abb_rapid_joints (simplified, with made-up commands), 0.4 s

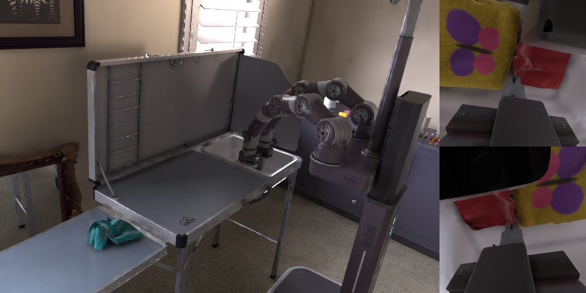R joints -4 60 32 62 2 26 -87, 504 -152 724, 0 2 -100, 100 0 0, 2. L joints -24 70 25 50 14 33 -78, 510 -39 724, -1 -14 -99, -100 -1 1, 3. Torso joints 716. Base. Camera -341 1552 1580, 51 -78 -37, -81 -58 11
T_ROB_R: MoveAbsJ [-4.3,60.0,32.3,62.0,2.0,25.7,-87.3], v10, fine, tool0;
T_ROB_R: g_MoveTo 2.1;
T_ROB_L: MoveAbsJ [-23.5,69.5,24.7,50.5,14.1,32.9,-77.8], v10, fine, tool0;
T_ROB_L: g_MoveTo 2.7;
Set_torso [715.9];
Set_base [0.0,0.0,0.0];

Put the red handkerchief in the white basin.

T_ROB_R: g_MoveTo 0.2;
T_ROB_L: MoveAbsJ [-23.5,69.5,24.8,50.5,14.1,32.8,-77.9], v10, fine, tool0;
T_ROB_L: g_MoveTo 1.8;
Set_base [0.0,-0.2,0.0];
